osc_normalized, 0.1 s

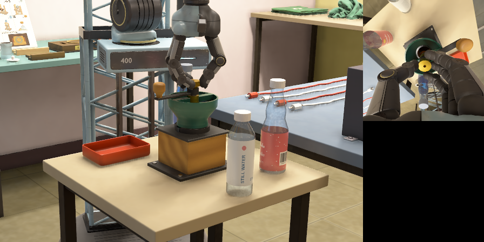R 701 3 1033, 0 0 -100, -22 -98 0, 25, tips 0 -22 175, 30 11 173, 0 26 178, -30 11 173. Camera 2004 -420 1318, -92 28 -27, 28 96 1

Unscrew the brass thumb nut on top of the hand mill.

[0.000, 0.000, 0.000, 0.003, 0.003, 0.281, 0.86, 0.000, 0.000, 0.000, 0.000, 0.000, 0.000, 0.000, 0.000, 0.000, 0.000, 0.000, 0.000]
